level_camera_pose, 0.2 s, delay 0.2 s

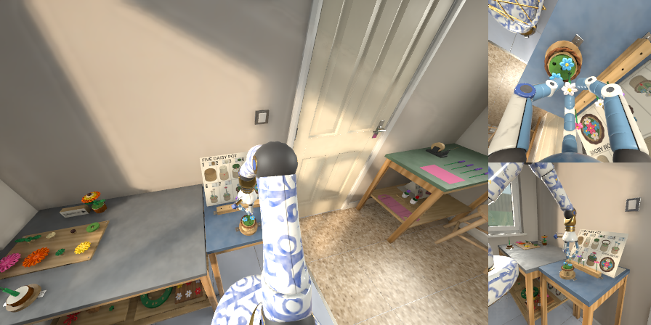R 18 682 528, 2 100 2, -35 -2 94, 23, tips 0 -20 146, 17 10 146, -17 10 146. Base. Camera 810, 0 59 81, 100 0 0
R504671382502600502465498594023t500500500i500500500m500500500 B500500500

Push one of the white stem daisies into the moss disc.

R505673382502600502465498594009t500510496i487493494m513493493
